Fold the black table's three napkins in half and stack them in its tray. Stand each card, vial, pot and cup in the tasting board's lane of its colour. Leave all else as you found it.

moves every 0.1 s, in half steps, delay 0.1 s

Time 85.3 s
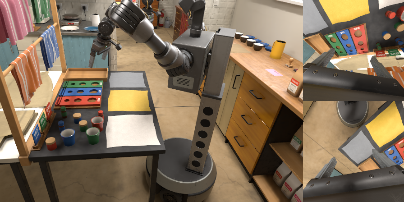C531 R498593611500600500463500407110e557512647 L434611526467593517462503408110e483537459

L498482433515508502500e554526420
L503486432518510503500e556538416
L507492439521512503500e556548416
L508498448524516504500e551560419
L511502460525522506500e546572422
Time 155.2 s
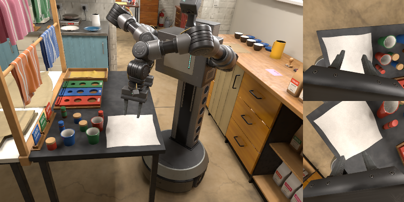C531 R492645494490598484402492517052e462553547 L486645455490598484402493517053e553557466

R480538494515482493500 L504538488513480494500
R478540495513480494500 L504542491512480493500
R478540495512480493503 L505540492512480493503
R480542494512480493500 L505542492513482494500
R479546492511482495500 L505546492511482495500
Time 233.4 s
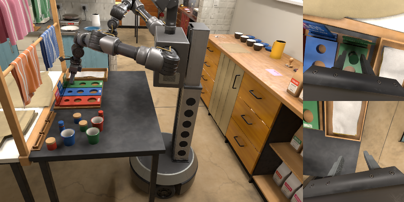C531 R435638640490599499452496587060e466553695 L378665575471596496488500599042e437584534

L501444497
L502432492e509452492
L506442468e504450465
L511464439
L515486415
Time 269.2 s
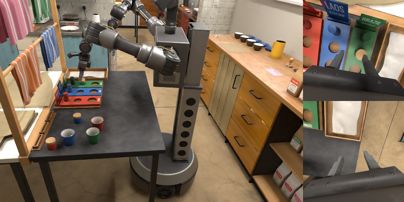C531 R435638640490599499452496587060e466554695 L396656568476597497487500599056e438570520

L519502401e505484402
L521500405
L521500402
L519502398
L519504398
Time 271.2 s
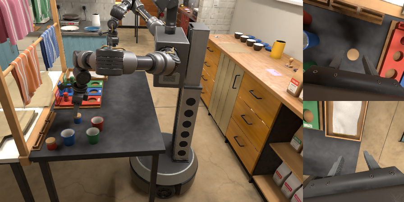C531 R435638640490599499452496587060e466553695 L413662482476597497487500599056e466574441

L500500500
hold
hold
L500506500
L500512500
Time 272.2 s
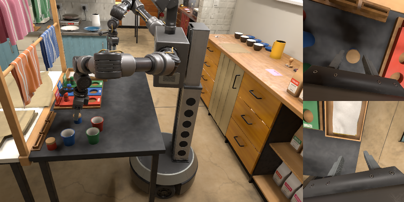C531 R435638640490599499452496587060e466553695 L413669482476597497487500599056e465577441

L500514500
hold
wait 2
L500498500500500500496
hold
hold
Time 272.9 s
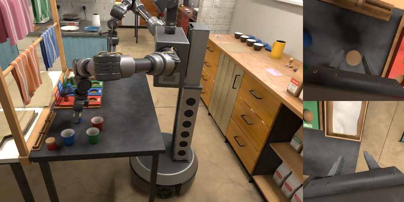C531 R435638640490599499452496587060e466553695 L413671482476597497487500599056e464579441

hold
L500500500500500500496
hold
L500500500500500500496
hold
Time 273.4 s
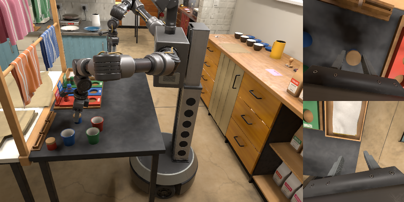C531 R435638640490599499452496587060e466553695 L413671482476597497487500599048e464579441

L501500502500500500496
hold
L500500500500502500496
L500500500
hold
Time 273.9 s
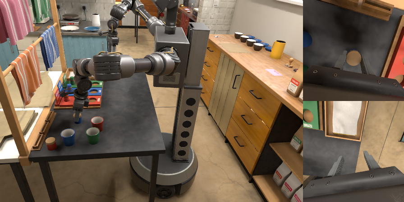C531 R435638640490599499452496587060e466553695 L413671482476597497488500599040e464579441

hold
L500486500
L500470500
L499450503
L501440509
L493450535e489464524
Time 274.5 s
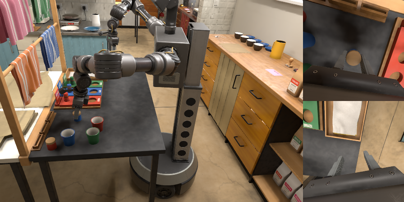C531 R435638640490599499452496587060e466553695 L413666482476597497488500599040e465577441

L486470561e466468547
L481488583e451476561
L479494591e446484569
L480498593e447488573
L482498592e450492576
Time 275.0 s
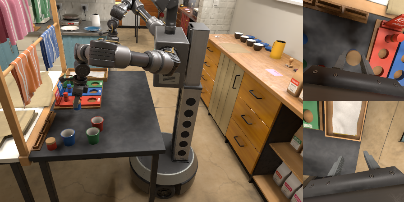C531 R434638640490599499452496587060e466553694 L409658497476597497488500599040e457570452

L482500592e455496575
L481498594e458494580
L480498593e462494583
L480498593
L480498593
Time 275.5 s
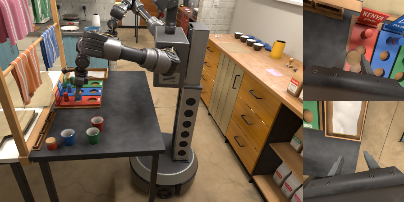C531 R435638640490599499452496587060e466553694 L404658521477597497488500599040e445568473

L482498592501500502500
L480498593
L481500587
L484506573
L490516551
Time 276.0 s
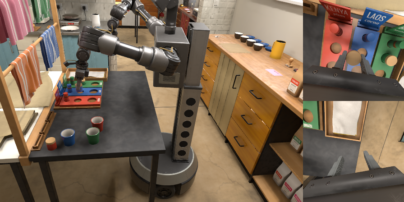C531 R435638640490599499452496587060e466553694 L399658544476597497488500599040e438569494

L494524528
L498524508
L500514500
hold
hold
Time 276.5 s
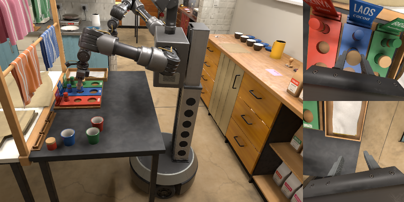C531 R435638640490599499452496587060e466553695 L397663551476597497488500599040e436573502

L502500499
L500504500
L499506498
L499506498
L500506500
L500508500
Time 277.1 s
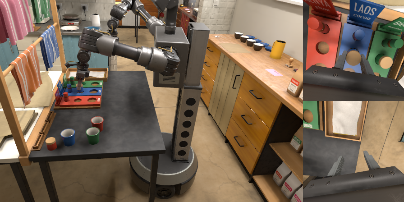C531 R435638640490599499452496587060e466553695 L397664551476597497488500599040e436574501

L500508500
L500508500
L500508500e499502506
L500508500e499502506
L500508500e499502503
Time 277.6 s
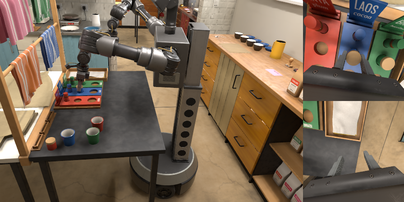C531 R435638640490599499452496587060e466553695 L397666551476597497488500599040e436575502

L500508500
L502508499
L502506499
hold
L500502500
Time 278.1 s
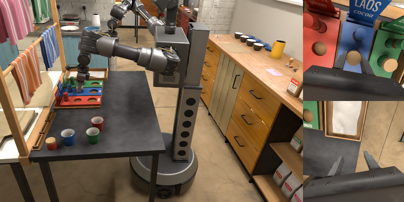C531 R435638640490599499452496587060e466553695 L397668551476597497488500599040e436576502

hold
hold
L500502500500500500516
hold
hold
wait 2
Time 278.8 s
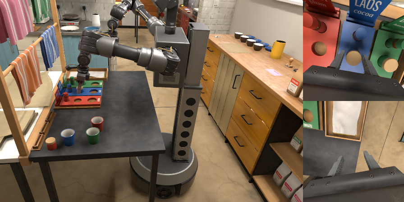C531 R435638640490599499452496587060e466554695 L397668551476597497488500599056e436576502

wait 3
L500486500
L500468500
L502444499
L501434490
L501444464
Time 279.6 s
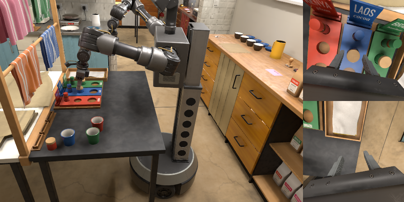C531 R435638640490599499452496587060e466553695 L397661551476597497488500599056e437572502

L499468434
L499488411
L499498400e521492416
L502502397
L502500397
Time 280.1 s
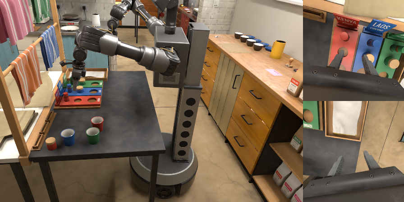C531 R434638640490599499452496587060e466554695 L397655532476597497488500599056e441567486

L500500398
L499500397
L500500398
L500500398e539502431
L500500398
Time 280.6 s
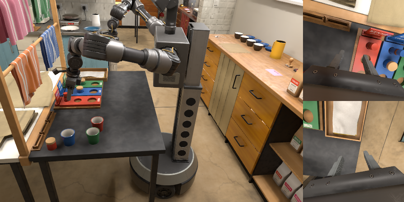C531 R435638640490599499452496587060e466553695 L397655506476597497488500599056e449568465

L500500398
L500500398
L499502397
L500500398
L501500400e539504457
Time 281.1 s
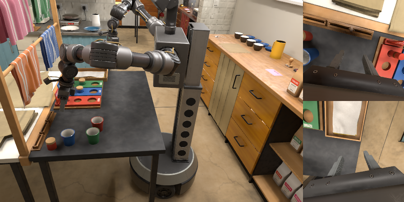C531 R435638640490599499452496587060e466554695 L397655480476597498488500599056e460571448

L501500400
L500500401
L500500398
L499500397e529524468
L499500397e525524472
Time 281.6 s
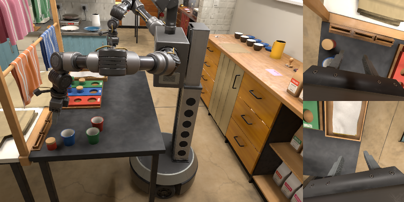C531 R435638640490599499452496587060e466554695 L398655454476597498488500599056e470573438

L501502403
L500508417
L501514438
L501520464
L500522486
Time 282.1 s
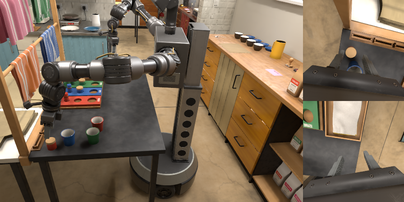C531 R435638640490599499452496587060e466554695 L398657433476597498488500599056e474578433

L499516498
hold
hold
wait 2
L501504502
L501510502
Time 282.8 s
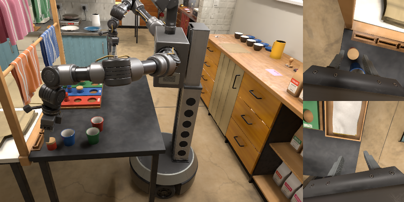C531 R435638640490599499452496587060e466554695 L398660433476597497488500599056e474580433

L501518502
L498524501
L498530501
L500532500
L501530502
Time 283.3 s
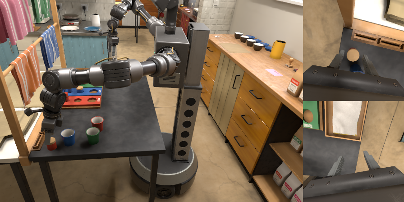C531 R435638640490599499452496587060e466554695 L398665433476597497488500599056e474582433

L501526502
L500520500
L500512500
hold
hold
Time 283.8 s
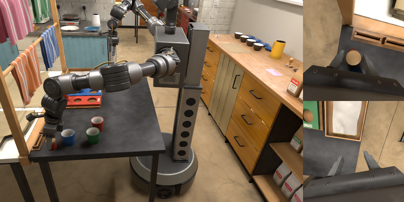C531 R435638640490599499452496587060e466554695 L398671433476597497488500599056e473585432

hold
L500500500500500500496
hold
hold
L500498500500500500496
hold
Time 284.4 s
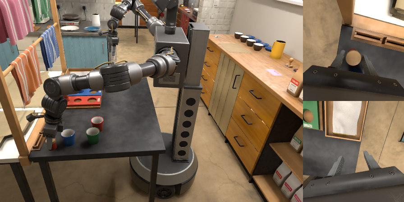C531 R435638640490599499452496587060e466554695 L398671433476597497488500599052e473585432

L500500500500500500496
hold
L500500500500500500496
hold
L500498500500500500496
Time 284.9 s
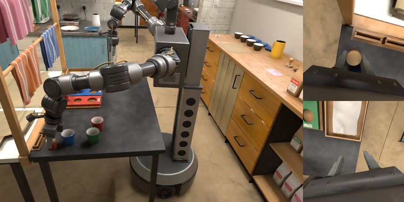C531 R435638640490599499452496587060e466554695 L398671433476597497488500599041e473585432

hold
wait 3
L501486502
L501470502
L500446500
L501432502
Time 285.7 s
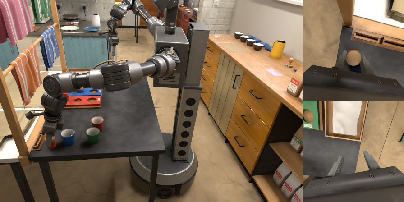C531 R435638640490599499452496587060e466554695 L398667433476597497488500599040e473584432

L502430515
L502442534
L503466562
L505488584
L507502595
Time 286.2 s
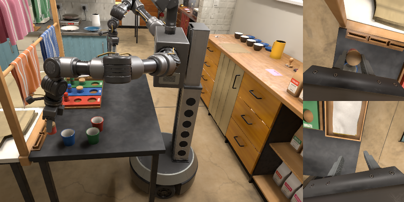C531 R435638640490599499452496587060e466554694 L398654442476597497488500599040e474577433

L507504595
L506504597
L506504597e470488528
L506504597e466486533
L507504595e466486536
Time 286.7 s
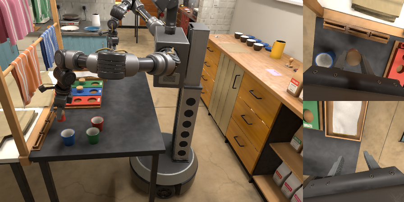C531 R435638640490599499452496587060e466554694 L400655466476597497488500599040e469576438

L508504596
L507504595
L507502595
L507502595
L506502597
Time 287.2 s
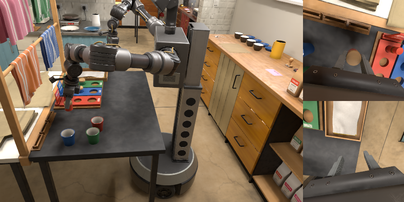C531 R435638640490599499452496587060e466554694 L401656491476597497488500599040e459573449

L503500595
L499494597e459484570
L495490595e464472579
L494490593e468464586
L494496584
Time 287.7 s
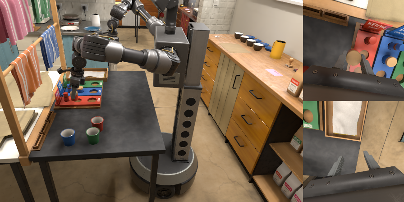C531 R435638640490599499452496587060e466553694 L401655515476597497488500599040e448570466

L497516559
L499538529
L500542507
L500532500
L500516500
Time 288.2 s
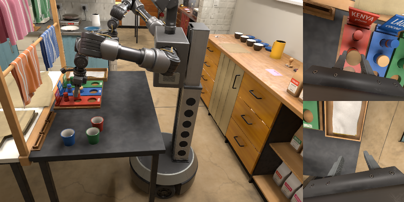C531 R434638640490599499452496587060e466553695 L400662525476597497488500599040e443571477

hold
hold
hold
hold
L500500500
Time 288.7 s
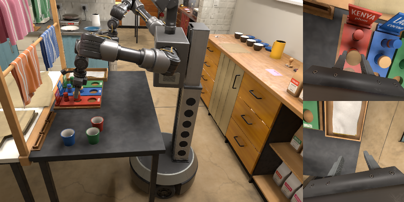C531 R435638640490599499452496587060e466553695 L400663525476597497488500599040e442572477

L501502502
L503506501
L503508501
L502508499
L500508500
L500508500
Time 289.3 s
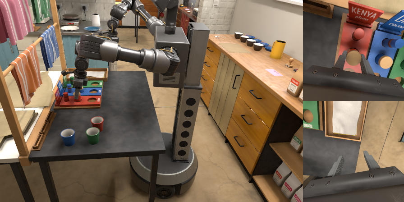C531 R435638640490599499452496587060e466553695 L401665525476597497488500599040e442573477

L500508500
L500508500
L500508500
L500508500
L501508502
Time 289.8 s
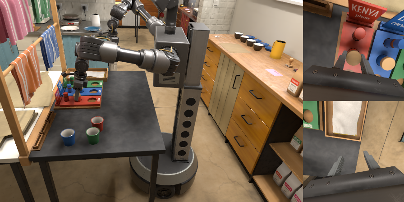C531 R435638640490599499452496587060e466553695 L401667525476597497488500599040e441575477

L501508502
hold
hold
hold
L500500500500500500516
hold
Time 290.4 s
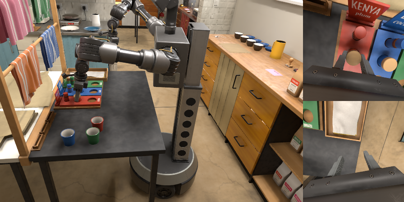C531 R435638640490599499452496587060e466553695 L401668526476597497488500599040e441576477

hold
hold
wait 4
L500486500
L500470500
L502448499
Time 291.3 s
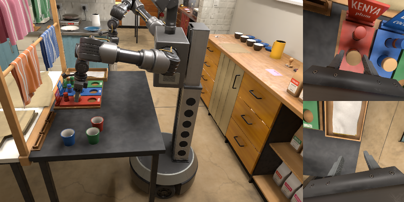C531 R435638640490599499452496587060e466553695 L401668526476597497488500599056e441575477

L504436495500498500500e517454497
L511442476500494500500
L523460453499490498504
L535480431501486497500
L539494419502482496506
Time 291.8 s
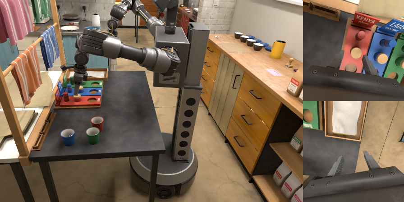C531 R435638640490599499452496587060e466554695 L403655521476597496484500599056e446567473

L542500413502480496500
L543500414501482497500
L544500416501482497500e548500433
L545500413500482496504
L543500414501482494500e556494439
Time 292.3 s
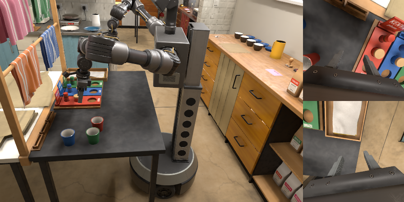C531 R435638640490599499452496587060e466554695 L414654500479598494469499595062e457567454

L543500414502482496500e560492441
L544500416501480497500e562500440
L544500416501480497505e561510443
L544502416500482496500
L543500414500482496500
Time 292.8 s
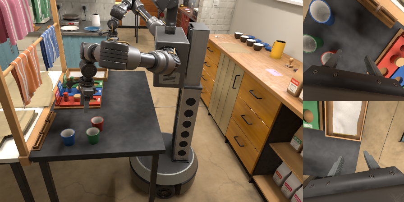C531 R435638640490599499452496587060e466554695 L425654478483598492454499589071e472567439

L544500416501482497500
L544500416501480497504
L544500416501480497500
L541502418501482497500
L535508431501486497500e554522473
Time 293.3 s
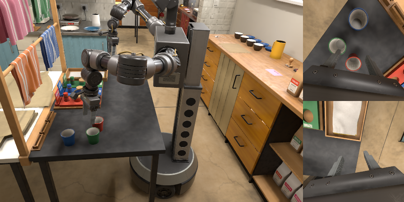C531 R435638640490599499452496587060e466553695 L436654457487599491439499580075e490575425

L527516448501488497500e539514483
L514520473
L504520491
L500514500
L500506500
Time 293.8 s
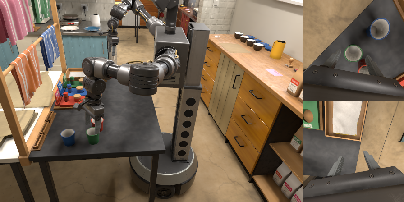C531 R435638640490599499452496587060e466553695 L442658446489599491433499574075e499580421

hold
hold
L500504500
L498512501
L497522499
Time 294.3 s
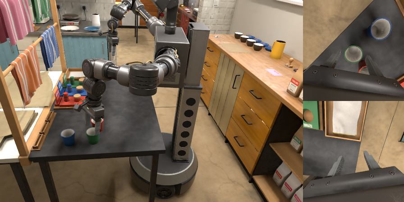C531 R435638640490599499452496587060e466553695 L442659446489599491433500574075e499580420

L497528499
L497530499
L500528500
L501522502
L500514500
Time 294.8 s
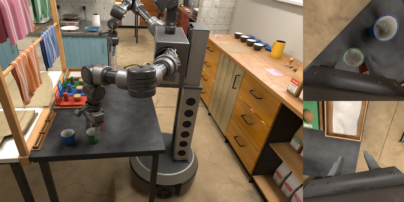C531 R435638640490599499452496587060e466553695 L441666445490599491433500574075e497582421

L500506500
hold
hold
L501500502500500500497
hold
L500500500
